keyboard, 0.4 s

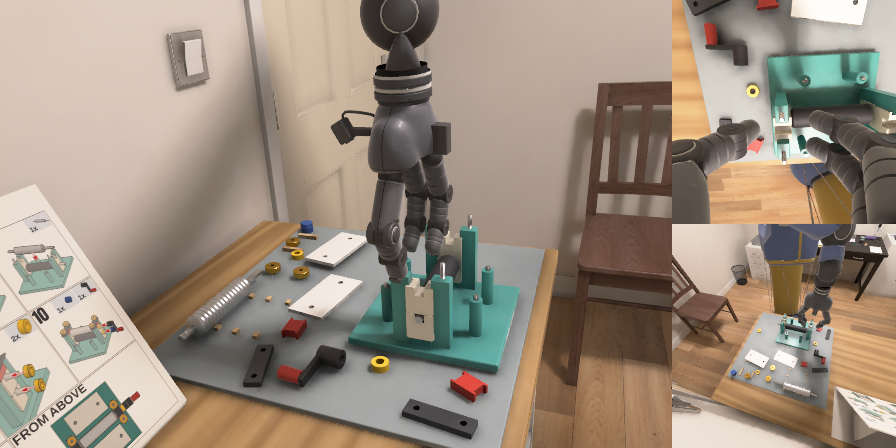R 64 282 581, 1 100 3, 51 -3 86, 49, tips 0 -36 177, 15 35 178, -15 35 178. Camera 429, -3 38 92, 100 8 0

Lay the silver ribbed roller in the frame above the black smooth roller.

> a70 f1 w29 e25 j1
